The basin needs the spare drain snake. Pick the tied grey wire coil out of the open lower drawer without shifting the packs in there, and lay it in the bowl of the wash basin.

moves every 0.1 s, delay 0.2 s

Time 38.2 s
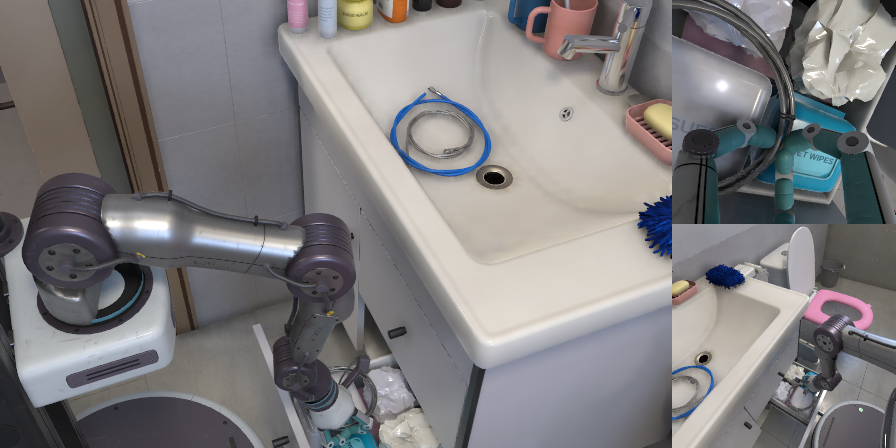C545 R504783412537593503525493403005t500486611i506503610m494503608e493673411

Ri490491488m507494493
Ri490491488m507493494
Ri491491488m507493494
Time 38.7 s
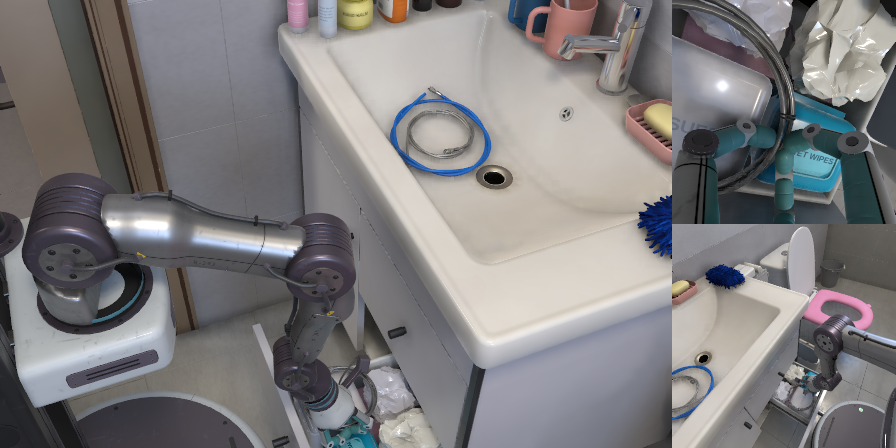C545 R504783412537593503525493403005t500486610i506503610m494503608e493673411

Ri491490488m506493494
R500498498i491490487m506493494
R500493498i491490487m506493494
R500487499i491490487m506492494
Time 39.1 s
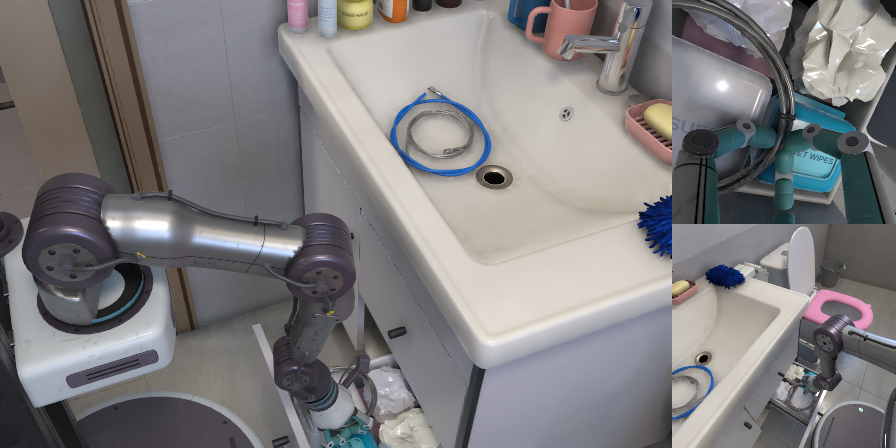C545 R504783412537593503525493403005t500486610i506503610m494503608e493673411

R499481500i491489487m506492494
R498474499i491489488m505492495
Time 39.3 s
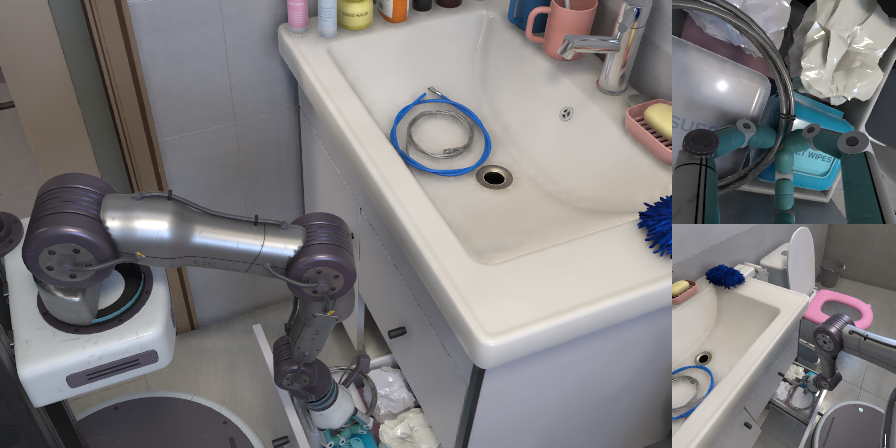C545 R504782411537593503525493403005t500486610i506503610m494503608e493672411

R497468498t500516489i490489486m506492494
R495465498t500518487i488488484m508491492
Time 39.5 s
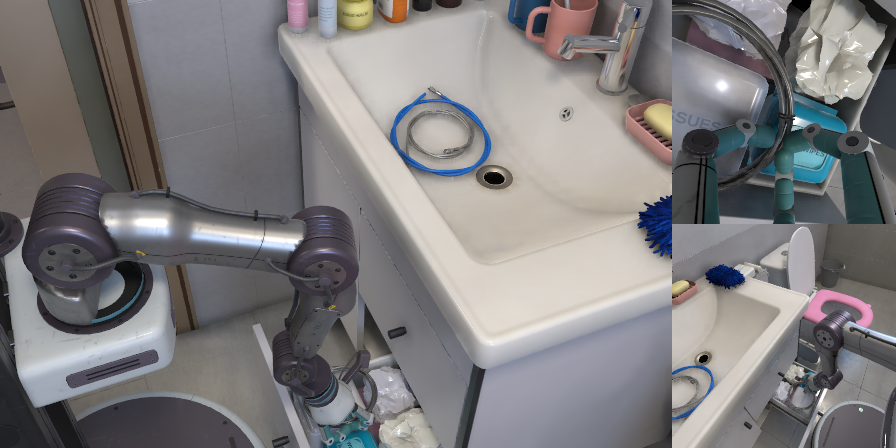C545 R504778411537593503525493403005t500486611i506503609m494503608e494669411

R494468498t500519485i487487481m510490489
R495475498i486486480m511489489
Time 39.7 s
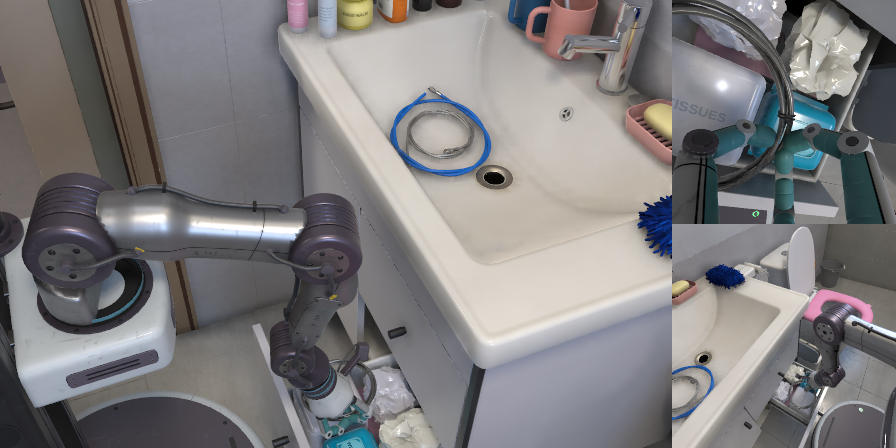C545 R503772411538593502525493403005t500486611i506503610m494503609e495663411

R497486498i486486480m511489489
Ri486486480m510489489
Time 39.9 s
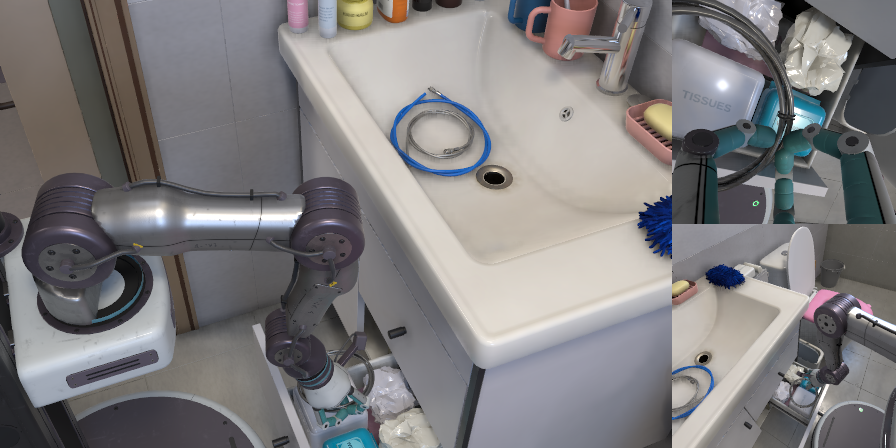C545 R502765411538593502525493403005t500486611i506503609m494503608e496657410

Ri486486480m510489490
Ri486486480m510489490
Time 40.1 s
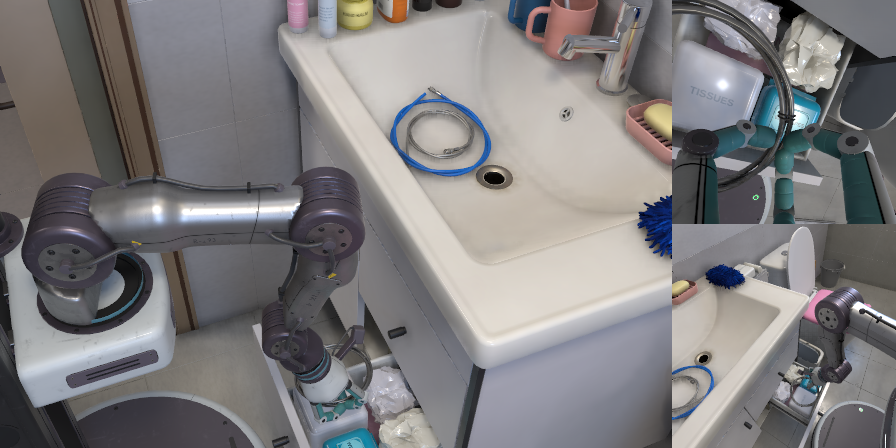C545 R501761411538593502524492403005t500486610i506503609m494503608e496653410

R500495500i486486480m510489490
R500484501t500519485i486486480m509489490
R500470502501501500500i487486480m509489491
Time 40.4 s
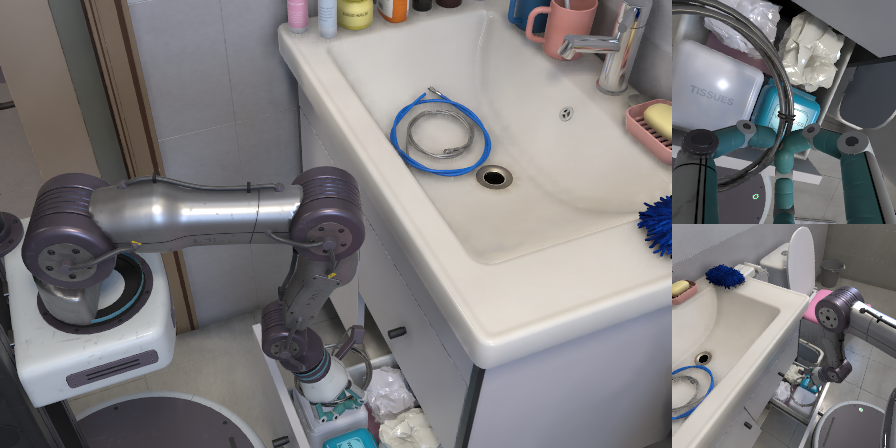C545 R501761410538593502524492403005t500486610i506503609m494503609e496653410

R499458503i487486480m509489491
R499450503i487486480m509489491
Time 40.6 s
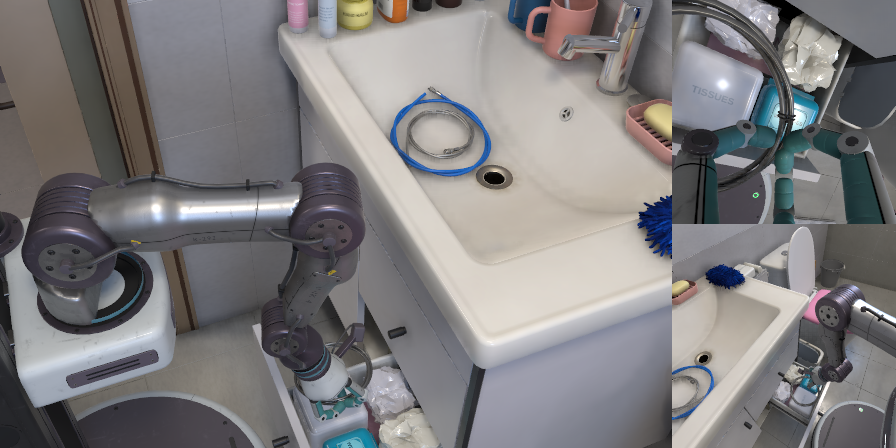C545 R501759411538593502524492403005t500486610i506503609m494503609e496651410

R499445504501500500500i487485480m508489491
R499444504i487485480m508489491
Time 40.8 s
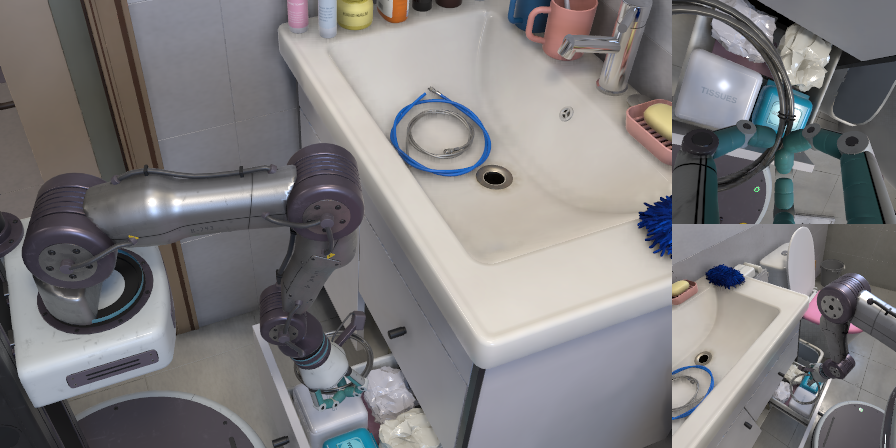C545 R501751411538593503524493403005t500486610i506503609m494503609e495642411

R499443504501501500500i487485480m508489492
R500443503i487485480m508489492
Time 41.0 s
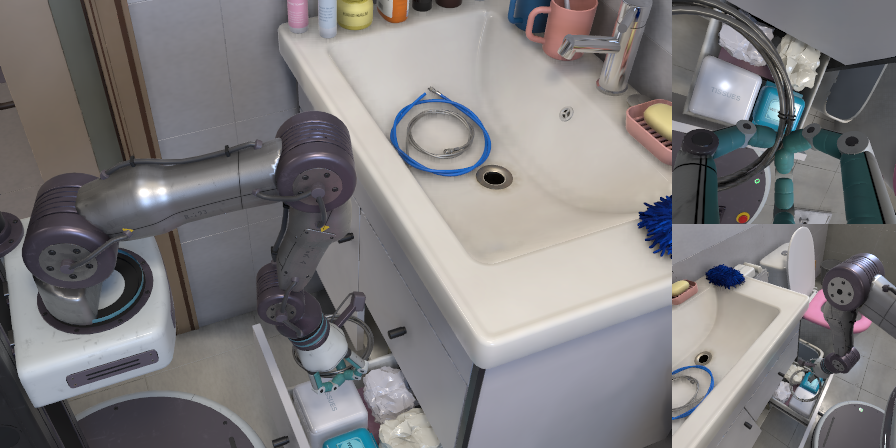C545 R501739412538593503524493403005t500486610i506503609m495503609e492631411

R500443503501500500500i487485480m507489492
R499443504501500500500t500519484i487485480m507489492
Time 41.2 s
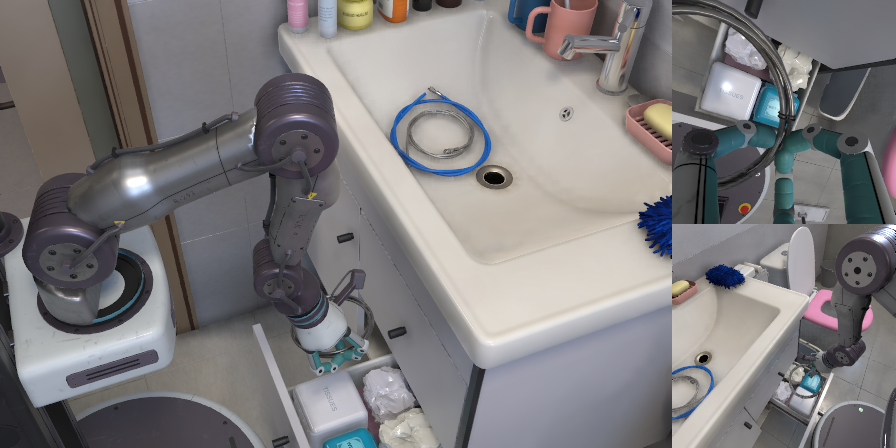C545 R501728413538592503523494403005t500486610i506503609m494503609e486618411

R499443504i488485480m507489492
R500443504501501500500i488485480m507489492
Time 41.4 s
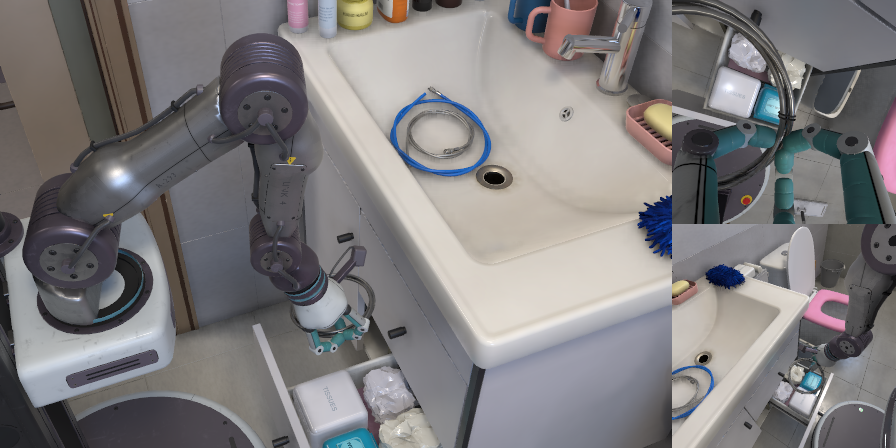C545 R501716413538592504523494403004t500486610i506503609m495503609e478606411

R502443505i488485480m506489493
R505444507501500500500i488485480m506489493
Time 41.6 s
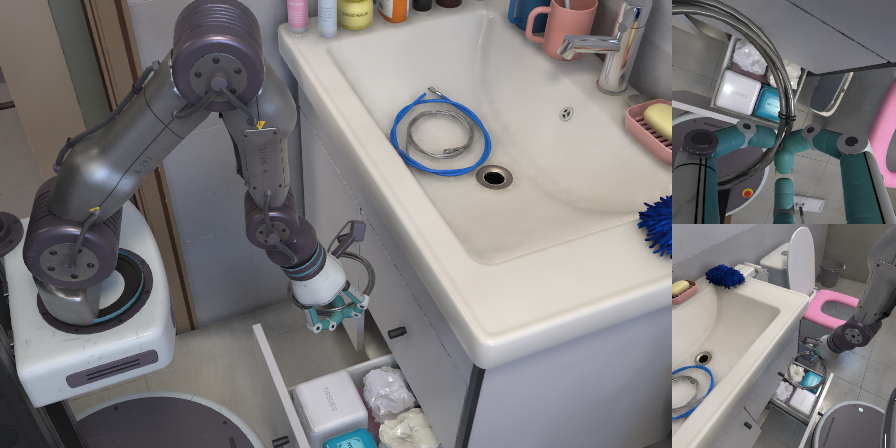C545 R501705414538592504523495403004t500486610i506503609m494503608e467596410

R510445510502500499500i488485480m506489493
R516449514502499499500i488485480m506489493
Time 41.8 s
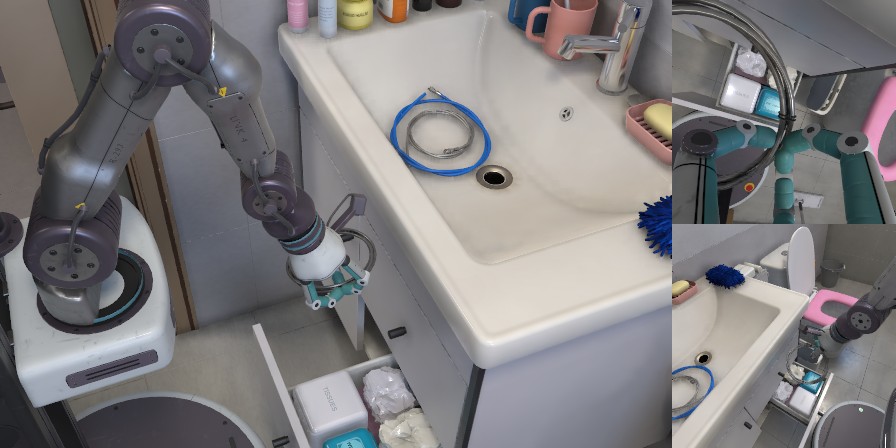C545 R501693415539592504522495403004t500486610i505503609m494503608e455588409

R524454520502498499500i488484481m505489494
R532462524502498499500i488484480m505488494
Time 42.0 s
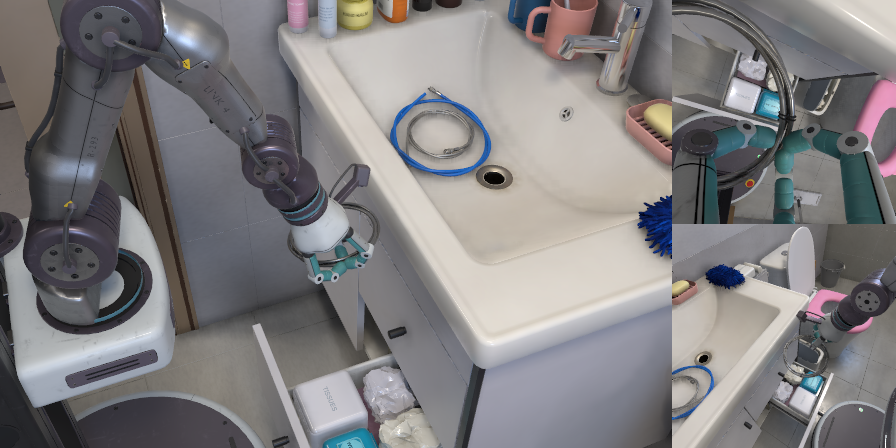C545 R503682417539592505522496403004t500486610i505503609m494503608e446584409

R539471528503499498500i488484480m505488494
R543480530503499497500i488484480m505488494
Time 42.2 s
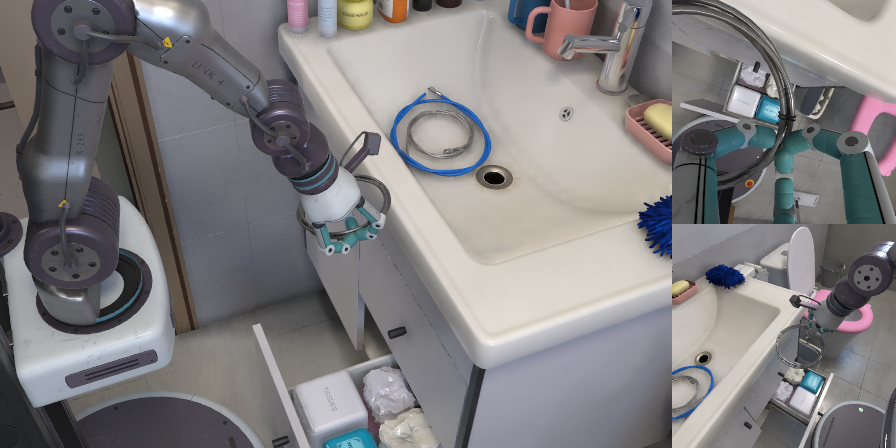C545 R507672420540592507523497403004t500486610i505503609m494503608e441583409

R545488531503499497500i489484480m505488494
R546495532503499497500i489484480m504488494
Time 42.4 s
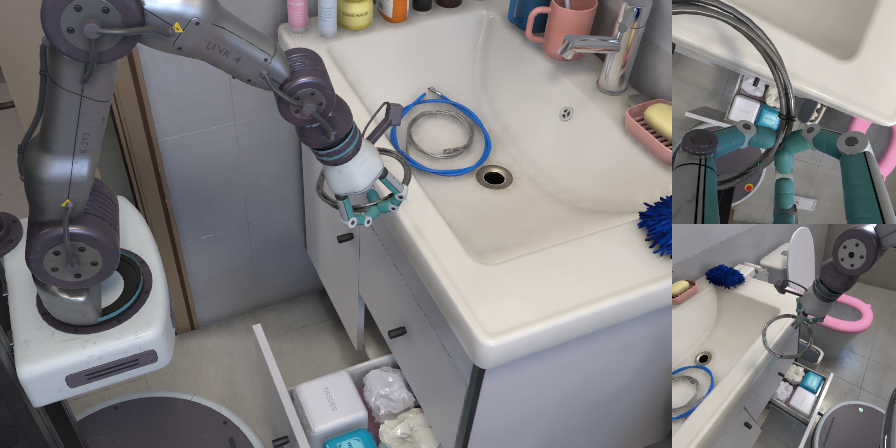C545 R515666426540591509524498403004t500486610i505503609m494503608e444584410

R547499532504500497500i489484480m504488494
R547502533504500497500i489484481m504488495
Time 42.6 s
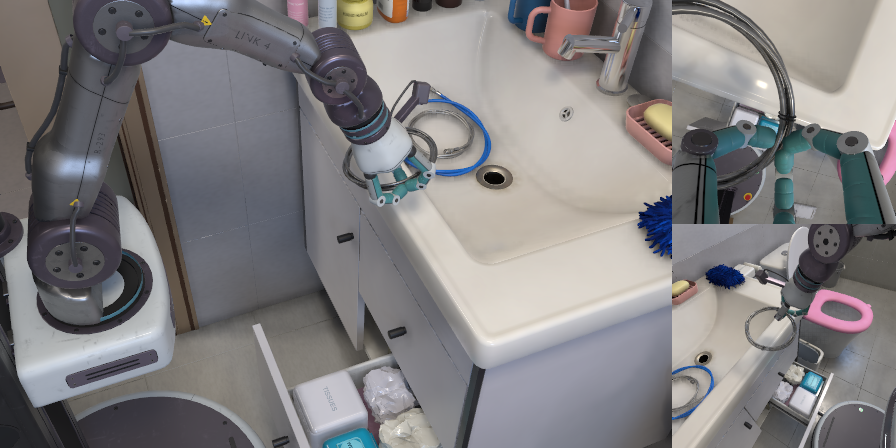C545 R524663432542590510525500403004t500486610i505503609m495503608e450586413

R546507532503500497500i489485481m504488495
R545514531503500498500i489485481m504488495
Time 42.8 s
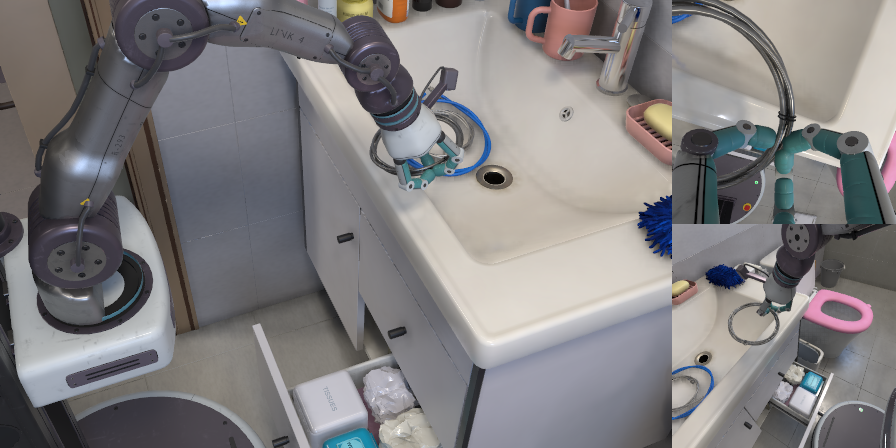C545 R534663438543589512525501403004t500486610i505503609m495503608e458591416

R542524528503501499500i489485481m504487495
R537533525i489485481m504487495
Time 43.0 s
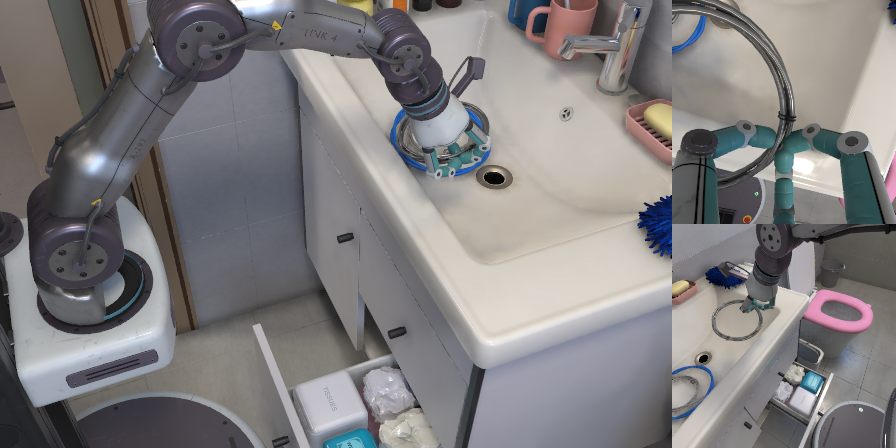C545 R544664444544589514525503403004t500486610i505503609m495503608e466596420

R530542521501500501500i489485481m504487495
R522547516500500502500i489485481m504487495
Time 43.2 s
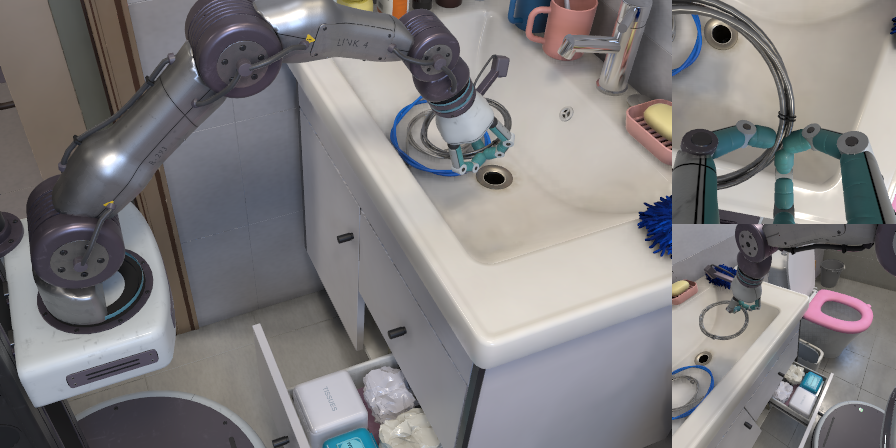C545 R553668450544588515524504403004t500486610i505503609m495503608e474605423

R514550511500500503500i489485481m503487495
R508547506500500503500i489485481m503487495
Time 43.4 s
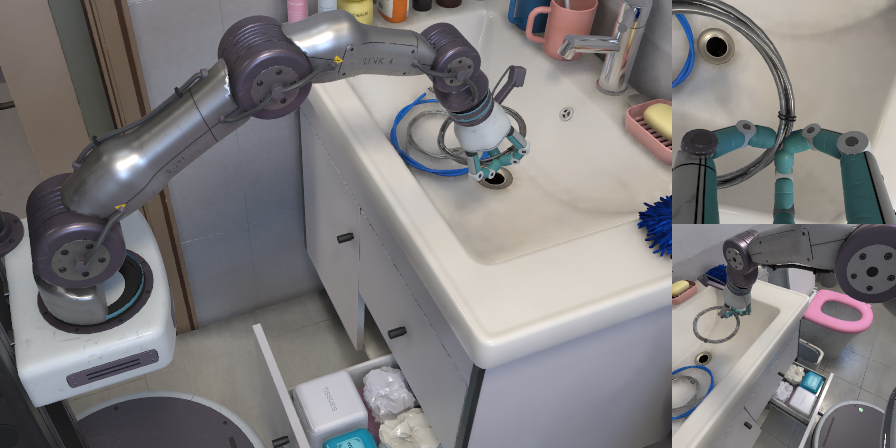C545 R559676455543589515524505403004t500486610i505503609m495503609e481615427

R504541503499500503500i489485481m503487495
R502534502i489485481m503487495
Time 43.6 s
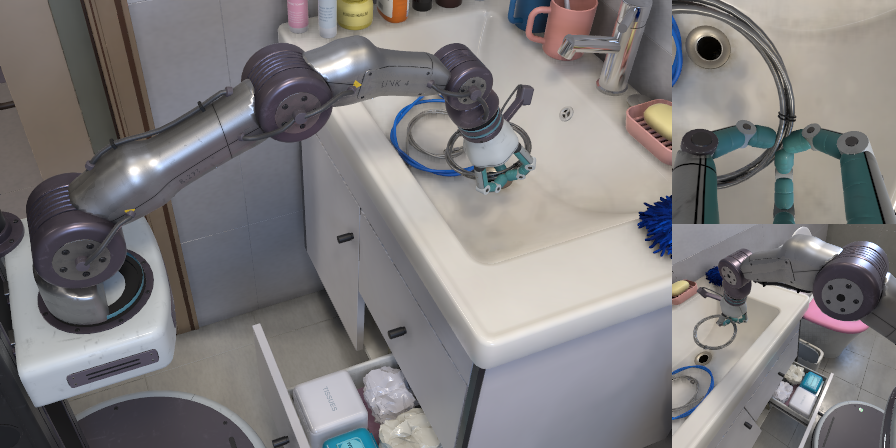C545 R562686457541590515524505403004t500486610i505503609m494503609e486625429

R501526501500500501500i489485481m503487495
R500517500500500501500i489485481m503487495
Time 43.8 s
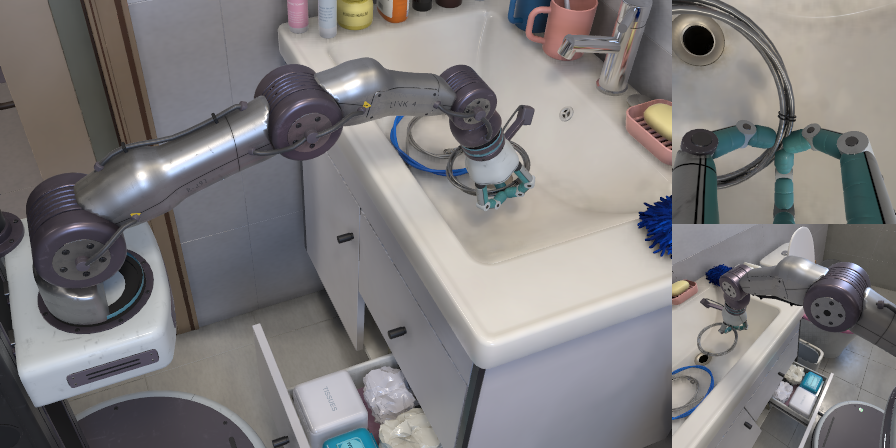C545 R563695458539591514524505403004t500486610i505503609m494503608e488632430

R500508500i489485481m503487495
Rt500520484i489485481m503487495
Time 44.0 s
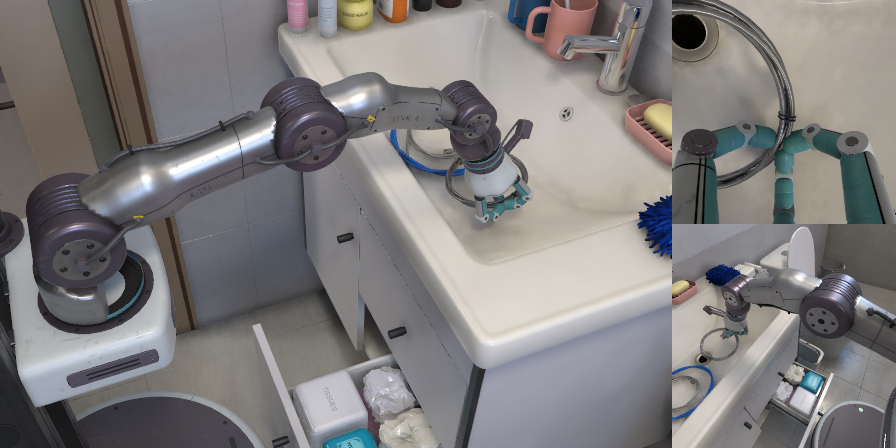C545 R564701458538591514524505403004t500486610i505503609m494503608e489636430

Ri489485481m503487495
R499499499i488485481m503487495
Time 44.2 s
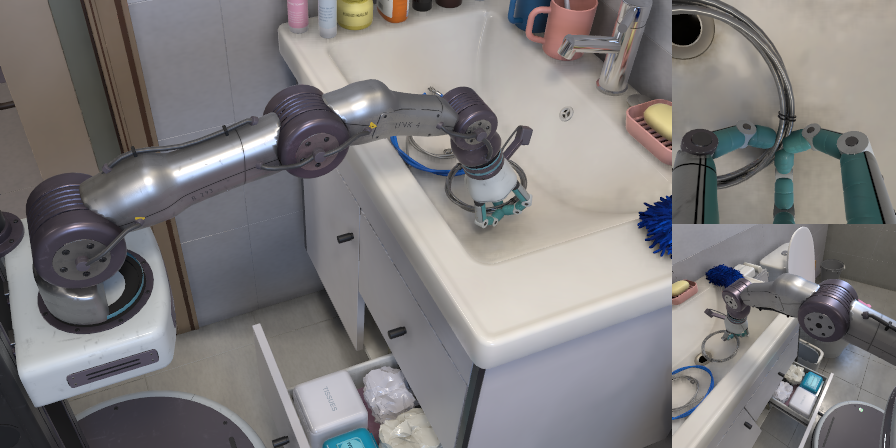C545 R564703458537592514524505403004t500486610i505503609m494503608e490639431

Ri488485481m503487494
Ri488485481m503487495
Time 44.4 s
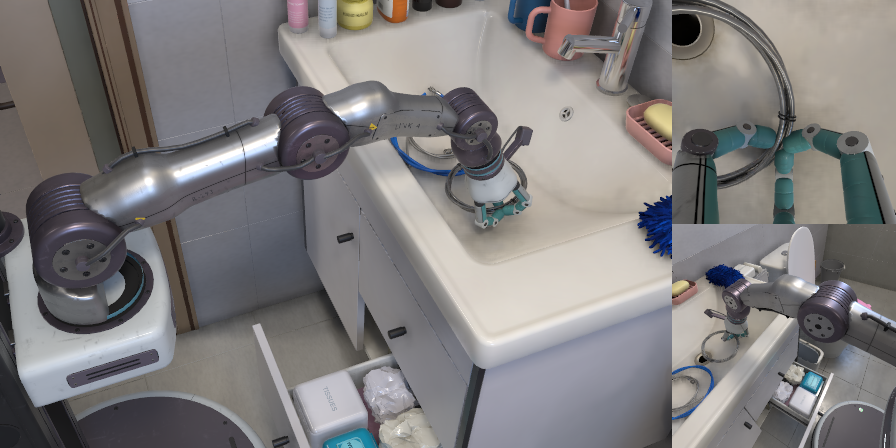C545 R564703458537592514524505403004t500486610i506503609m494503608e490639431

R499500499i488485481m503487495
R499502499i488485481m503487495
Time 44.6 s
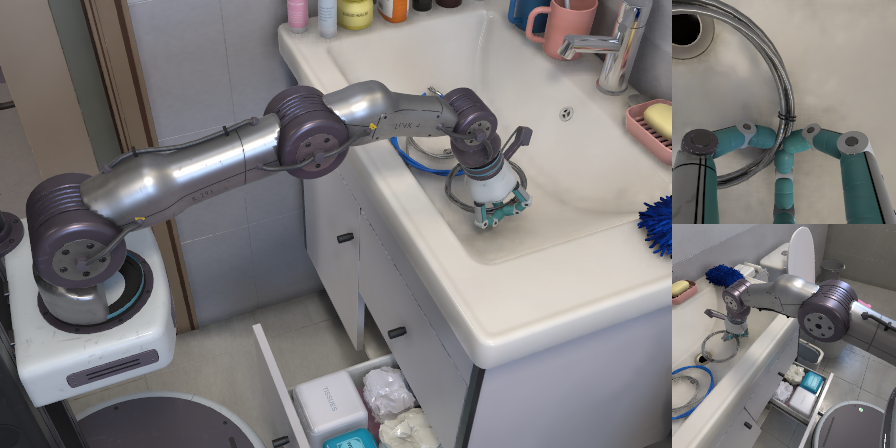C545 R564703458537592514524505403004t500486610i505503609m494503608e490639431

R499504500t500520483i488485481m503487495
R499505500i488485481m503487495
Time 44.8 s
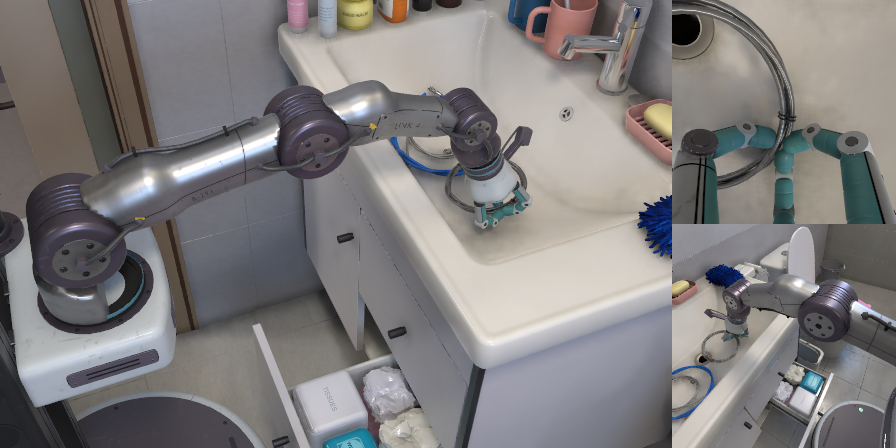C545 R564703458537592514524505403004t500486610i505503609m494503608e490639431

R499505500i488485481m503487495
R499505500i488485481m503487495
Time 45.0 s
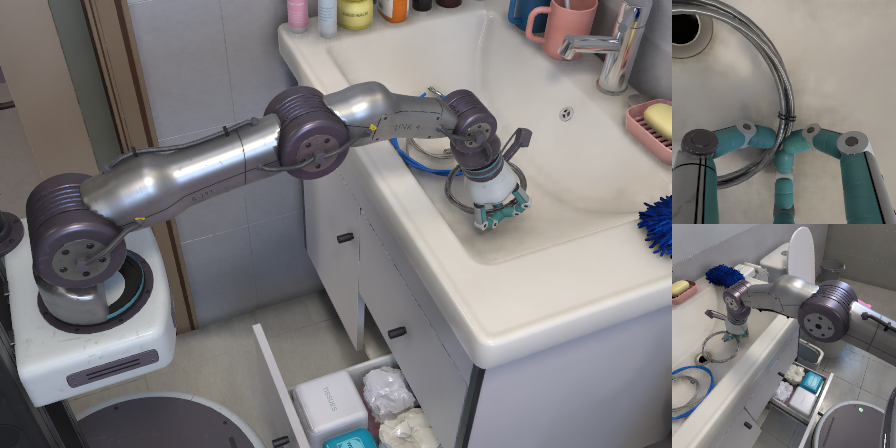C545 R564704458537592514524505403004t500486610i505503609m494503608e490639431

R499505500i488485481m503487495
R499505500i488485481m503487495
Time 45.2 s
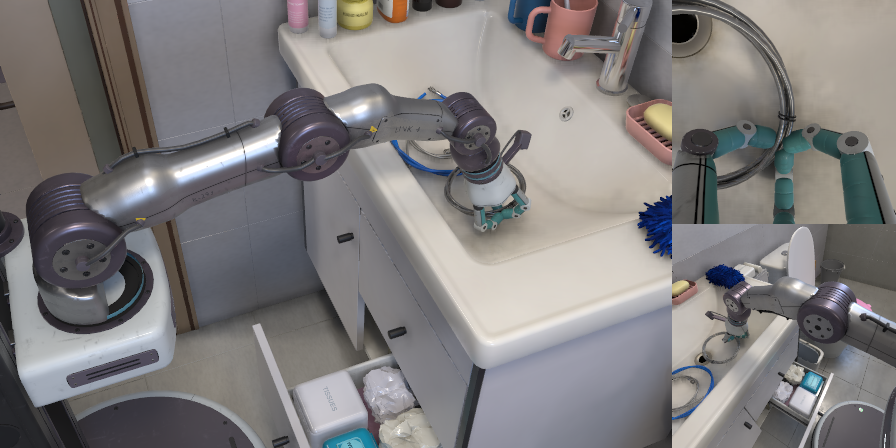C545 R564705458537592514524505403004t500486610i505503609m494503608e490640431

R499505499i488485481m503487495
R499505499i488485481m503487495
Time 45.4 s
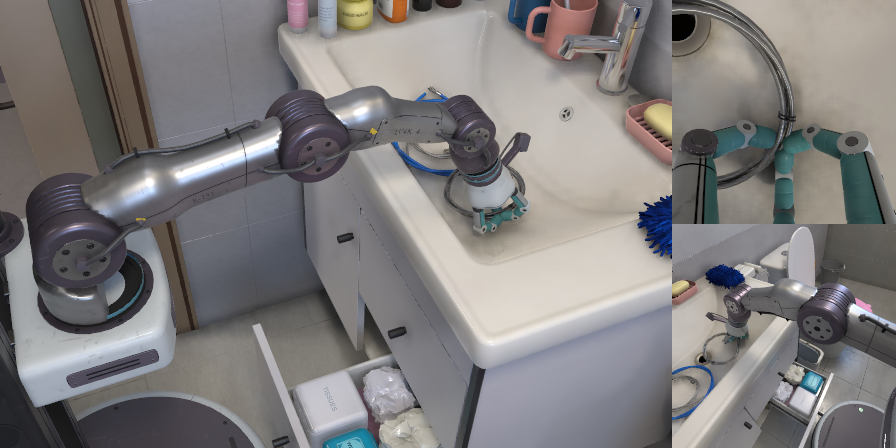C545 R564706459537592514524505403004t500486610i505503609m494503608e490641431

R499499499i488485481m503487495
Ri488485481m503487495
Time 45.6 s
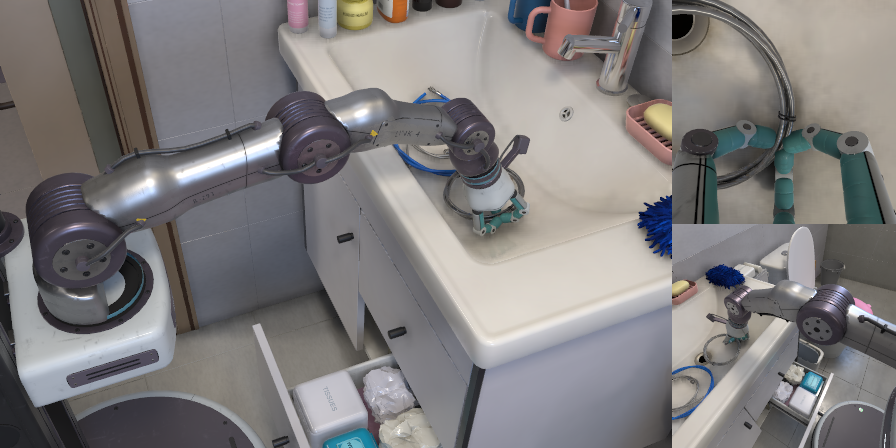C545 R564708459537592514524505403004t500486610i506503609m495503608e490641431

Ri488485481m503487495
Ri488485481m503487495
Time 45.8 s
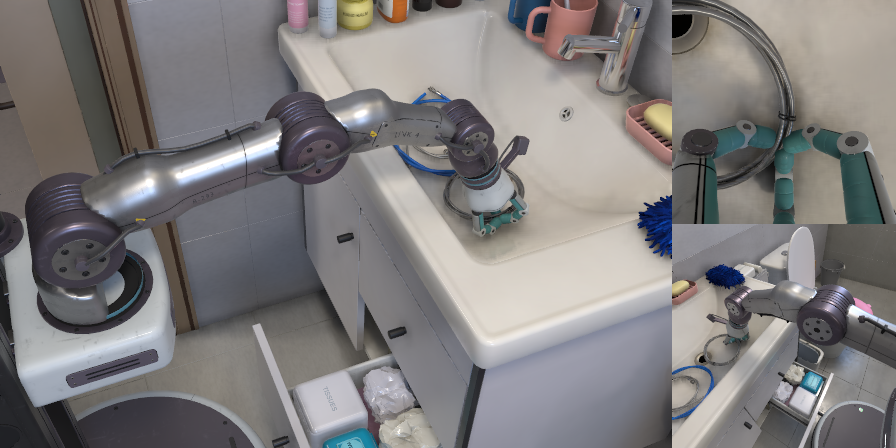C545 R563708459537592514524505403004t500486610i505503609m495503608e490641431

Ri488485481m503487495
Ri488485481m503487495
Rt500519485i488486482m503489496
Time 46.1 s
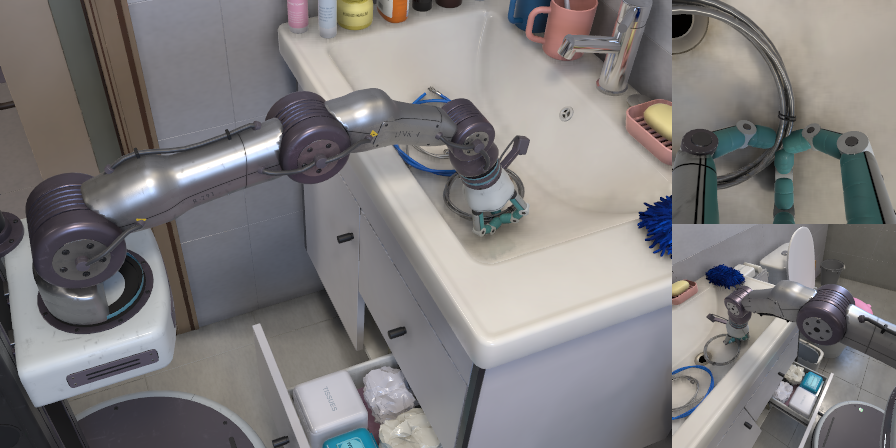C545 R564707459537592514524505403004t500486610i505503609m495503608e490641431

Rt500510493i493494492m503496498
Rt500499500i500500501m501500500
Rt500498500i502501500m498501500
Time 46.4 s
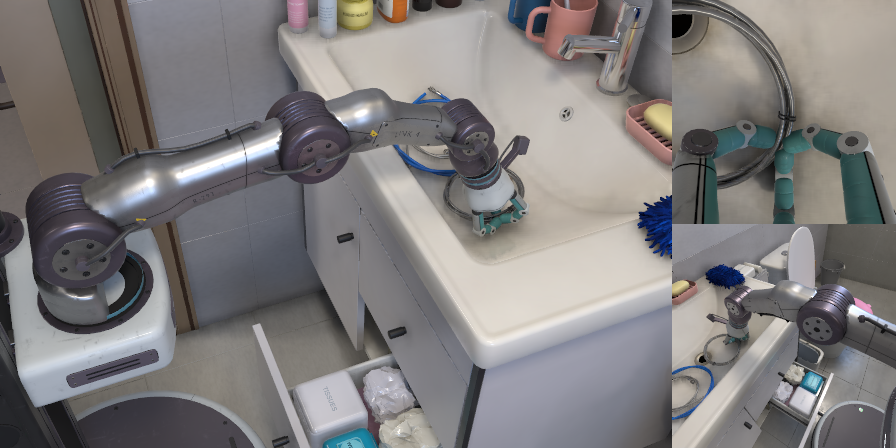C545 R564707459537592514524505403004t500486610i505503609m494503608e490641431

Rt500497499i504502500m496502500
Rt500491499i513508500m487508501
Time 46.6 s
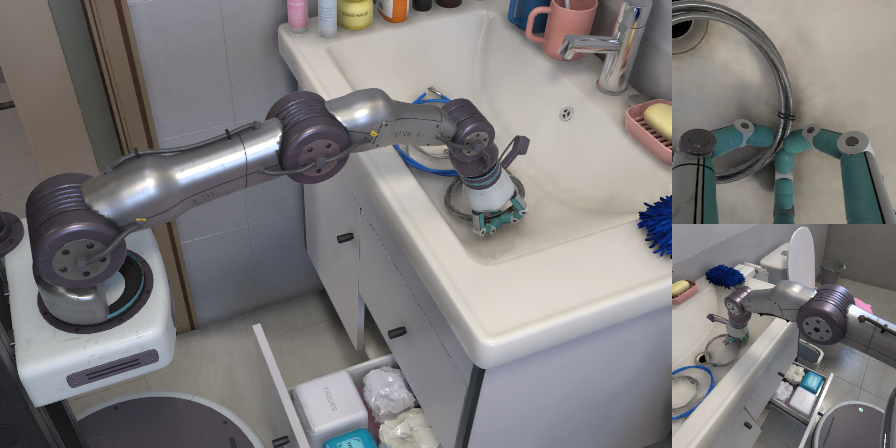C545 R564707459537592514524505403006t500483611i506503610m494503609e490641431

Rt500481502i525514505m473516506
R498495499t500479509i526515512m463522512
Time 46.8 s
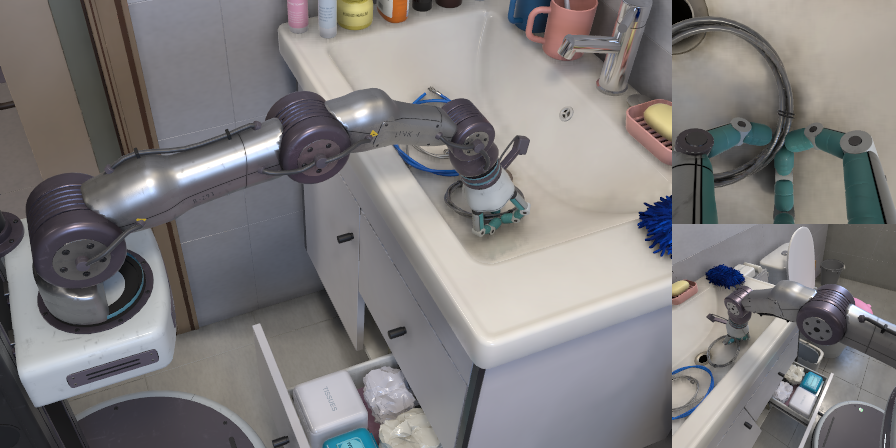C545 R564707459537592514524505403011t500482611i508505609m493504608e490641431

R497491498t500482511i518510511m462522511
R496485497t500491509i511507508m465520507
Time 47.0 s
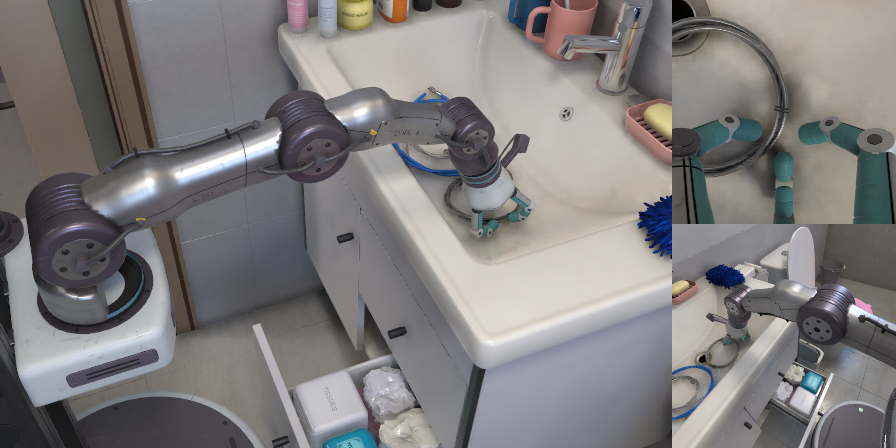C545 R564706459538592514524505403036t500470613i522513613m484509610e490641431

R494477496501501499500t500497504i505503503m465520502
R489468494m471517498
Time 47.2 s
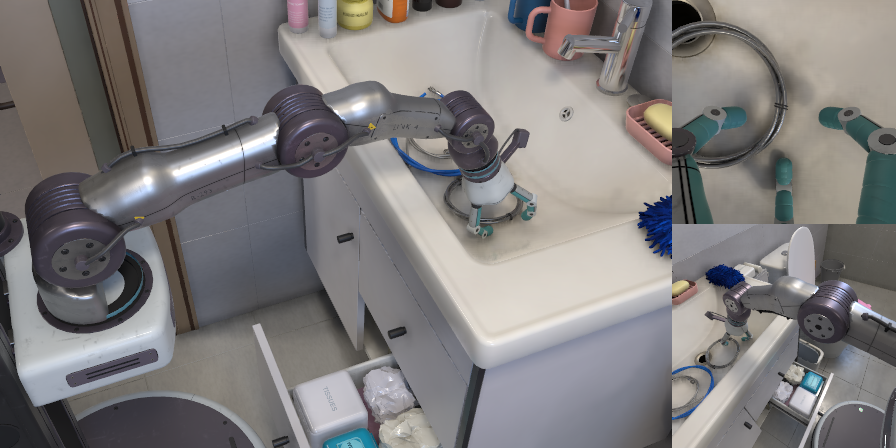C545 R563704459537592514524505403064t500458621i534520621m470517619e490639431

R482459491501500497500m482510497
R476455490502500496500t500499500m508495502
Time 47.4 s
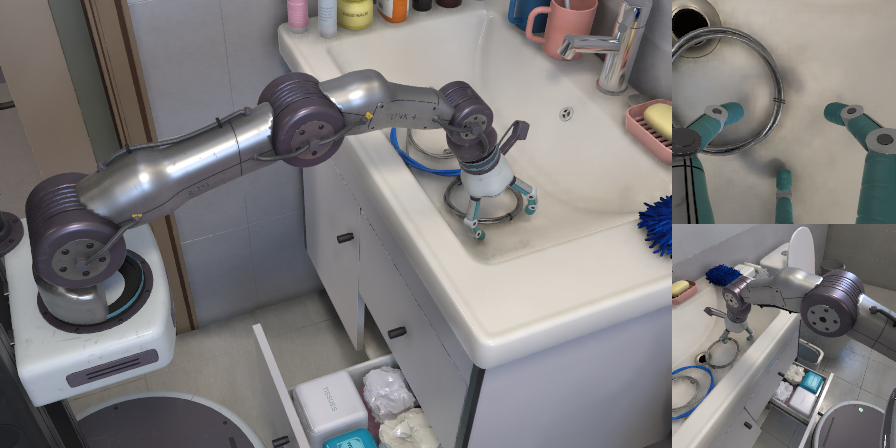C545 R562699458538591514523505403083t500457623i537522623m450529622e488634430

R472455488502500496500m520489504
R472459488501500496500m520488503
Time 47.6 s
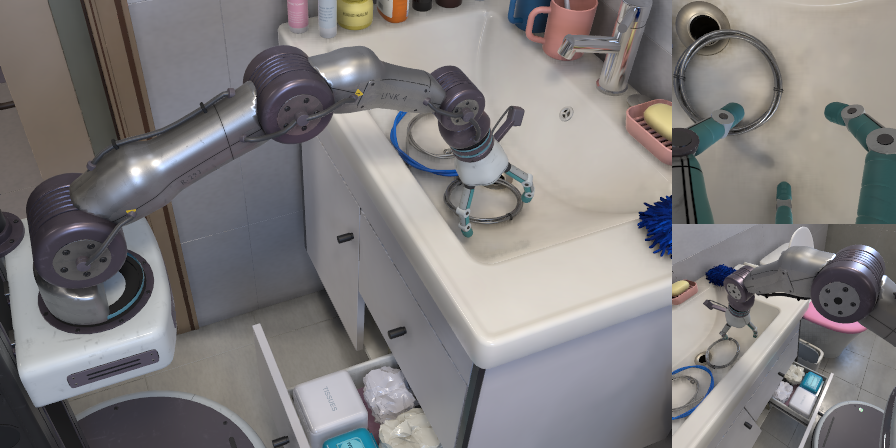C545 R558690456540590515523506403091t500457623i538522623m439535619e485624429

R475464489501500497500
R479470491501500497500
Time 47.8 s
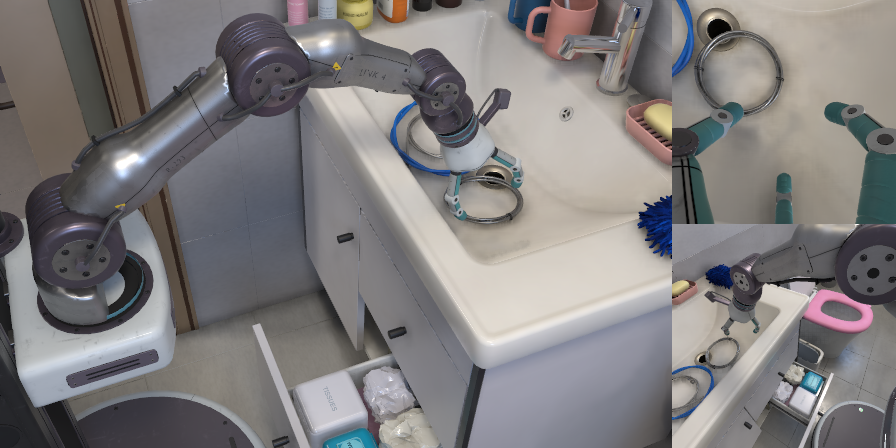C545 R552681454543589516523506403081t500456623i538522623m453527623e479612427

R484476492501500498500
R489485494
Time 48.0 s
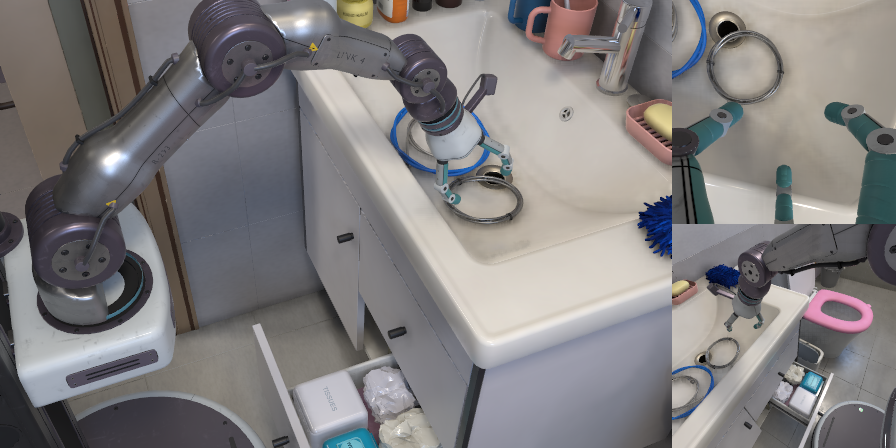C545 R547674452545588517524506403075t500456623i538522623m460523623e473604424

R495493497
hold
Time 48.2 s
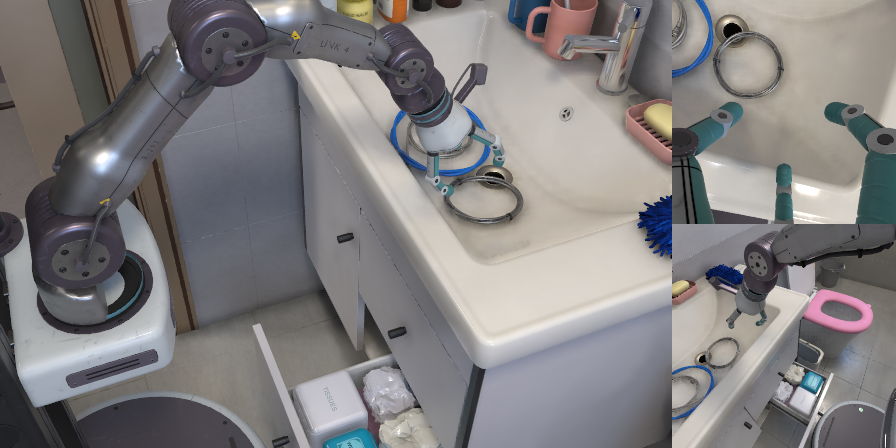C545 R544670451547587517524506403075t500456623i538522623m461523623e468599423

hold
hold
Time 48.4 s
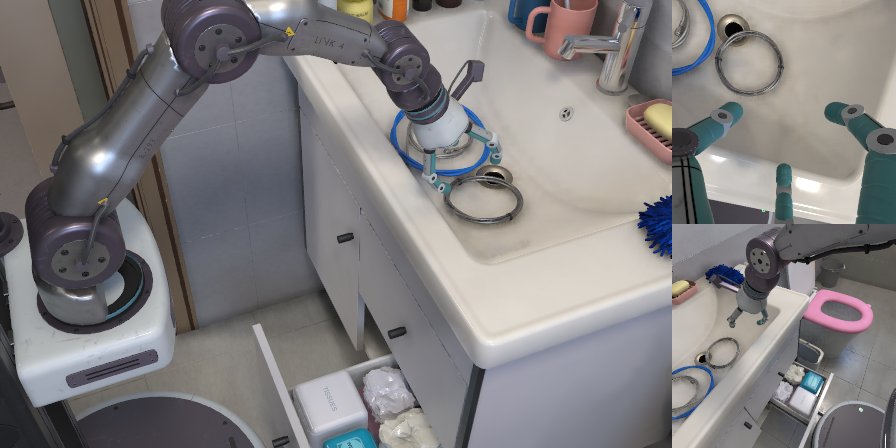C545 R544669451547587517524506403075t500456623i538522623m461522623e467598422

hold
hold
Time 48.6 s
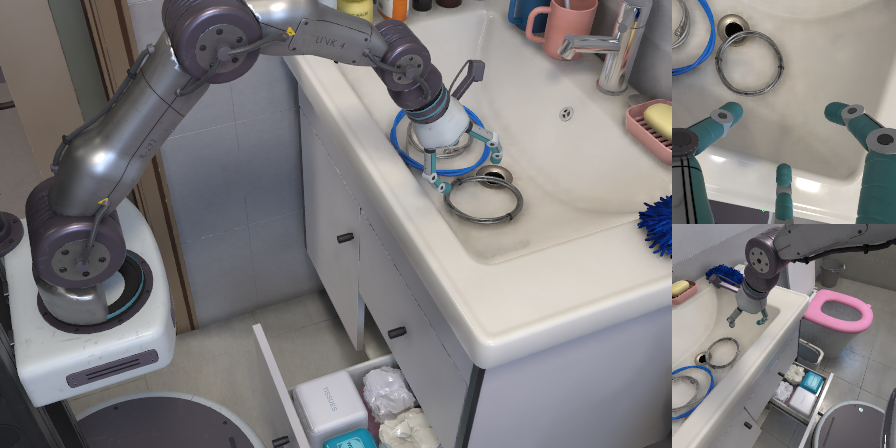C545 R544669451547587517524506403075t500456623i538522623m461522623e467598422

hold
hold
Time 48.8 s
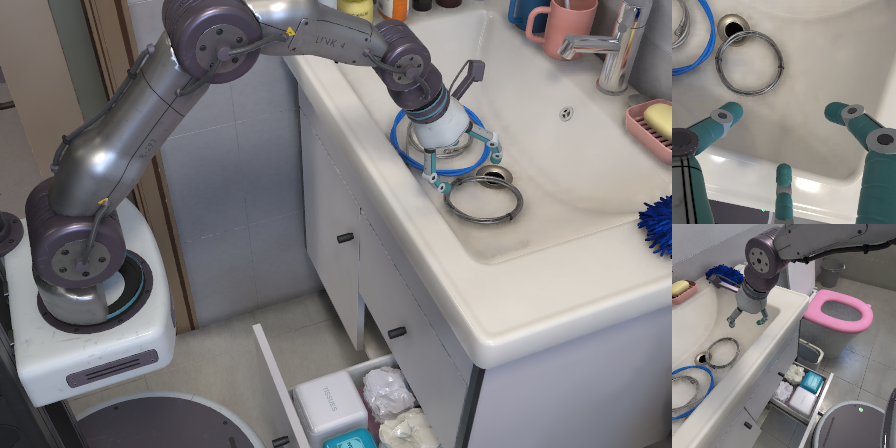C545 R544669451546587517524506403075t500456623i538522623m461522623e467598422

hold
hold
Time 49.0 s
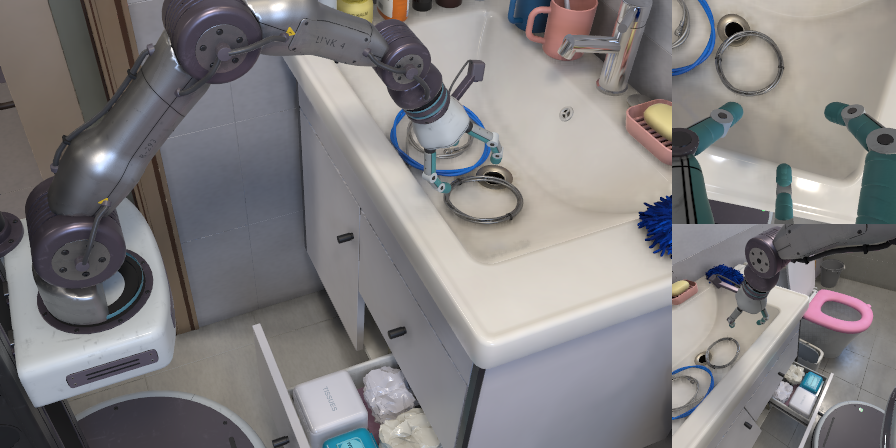C545 R544669451546587517524506403075t500456623i538522623m461522623e467598422

hold
hold
